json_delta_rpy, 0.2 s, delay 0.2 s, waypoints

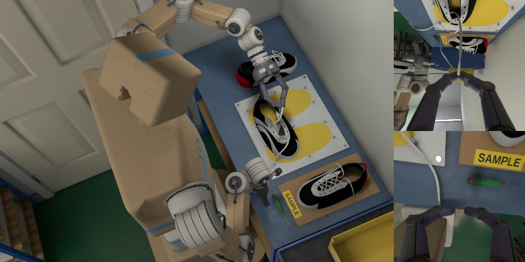R 244 -132 41, 0 0 -100, 8 -100 0, 16, tips 0 -17 130, 0 16 131. L 420 75 218, 5 -89 -46, 100 7 -4, 0, tips 0 6 147, 0 -6 148. Base. Camera 51 -580 1660, 5 43 -90, 92 -37 -12

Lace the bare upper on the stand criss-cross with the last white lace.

{"right": {"position": {"x": -28.2, "y": 41.5, "z": -12.0}, "rotation": {"roll": 0.9, "pitch": -10.7, "yaw": -0.6}, "thumb": {"thumb_x": 0.0, "thumb_y": 0.1, "thumb_z": 0.1}, "index": {"index_x": 0.0, "index_y": 0.1, "index_z": -0.4}}, "left": {"position": {"x": -0.3, "y": 0.0, "z": 0.2}, "rotation": {"roll": -0.4, "pitch": -0.1, "yaw": 0.1}, "thumb": {"thumb_x": 0.0, "thumb_y": -23.5, "thumb_z": -13.8}, "index": {"index_x": 0.0, "index_y": 33.7, "index_z": -21.8}}, "base": {"forward": 0.8, "left": -0.1, "turn_left": 0.0}}
